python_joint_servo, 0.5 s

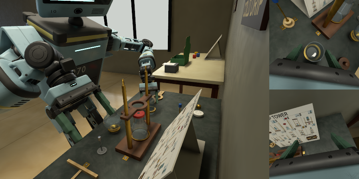R joints 61 61 -22 131 -128 91 45, 501 -335 302, 65 1 -76, 1 -100 0, 110. L joints 92 65 -102 128 -132 37 21, 406 185 80, 33 -48 -82, -82 -57 0, 79. Torso joints 423. Base. Camera 760 -548 519, -49 78 -39, 86 50 -7
right.servo_j([1.073, 1.071, -0.378, 2.292, -2.229, 1.592, 0.788])
right.gripper.move(0.110)
left.servo_j([1.604, 1.134, -1.788, 2.227, -2.305, 0.642, 0.370])
left.gripper.move(0.079)
torso.move(0.423)
base.move(0.000, 0.000, 0.000)

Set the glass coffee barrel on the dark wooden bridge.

right.servo_j([1.072, 1.072, -0.378, 2.292, -2.229, 1.591, 0.788])
left.servo_j([1.600, 1.132, -1.785, 2.227, -2.311, 0.643, 0.375])
left.gripper.move(0.042)
